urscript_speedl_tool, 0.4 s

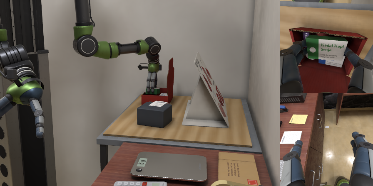R -307 270 751, -10 64 -76, -99 0 13, 126, tips 0 -75 146, 12 74 147, -12 74 147. L 68 394 1739, -4 98 -17, 24 17 96, 89, tips 0 53 145, 12 -53 147, -12 -53 147. Base. Camera 468, 0 23 97, 100 0 0

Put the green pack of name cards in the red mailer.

speedl(in_tool([0.000, 0.000, 0.000, 0.00, 0.00, 0.00]), a=5) # right
rq_move(0) # right
set_thumb([0.000, 0.000, 0.000]) # right
set_index([0.000, 0.000, 0.000]) # right
set_middle([0.000, 0.000, 0.000]) # right
speedl(in_tool([-0.003, 0.008, 0.046, 0.01, 0.00, -0.01]), a=5) # left
rq_move(106) # left
set_thumb([0.000, 0.000, 0.000]) # left
set_index([0.000, 0.000, 0.000]) # left
set_middle([0.000, 0.000, 0.000]) # left
set_base([0.000, 0.000, 0.000])
